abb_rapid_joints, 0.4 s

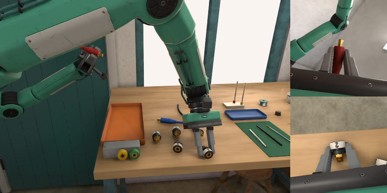R joints -56 134 6 82 -66 68 -30, 506 -630 817, -37 -33 -87, -66 76 -1, 28. L joints 46 -4 -41 82 134 -64 60, 505 -203 1089, -46 -79 40, 71 -5 71, 21. Torso joints 556. Camera -45 -733 1208, 80 47 -36, 50 -87 -1
T_ROB_R: MoveAbsJ [-55.8,134.5,5.8,82.2,-66.3,67.7,-30.2], vmax, fine, tool0;
T_ROB_R: g_MoveTo 28.4;
T_ROB_L: MoveAbsJ [46.0,-4.0,-41.3,82.0,133.6,-63.7,60.3], vmax, fine, tool0;
T_ROB_L: g_MoveTo 20.7;
Set_torso [556.1];

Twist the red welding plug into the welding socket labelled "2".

T_ROB_R: MoveAbsJ [-50.3,134.4,4.9,84.3,-64.7,70.5,-28.1], vmax, fine, tool0;
T_ROB_R: g_MoveTo 0.2;
T_ROB_L: MoveAbsJ [47.8,-7.2,-38.4,68.5,134.1,-78.4,42.9], vmax, fine, tool0;
T_ROB_L: g_MoveTo 0.1;
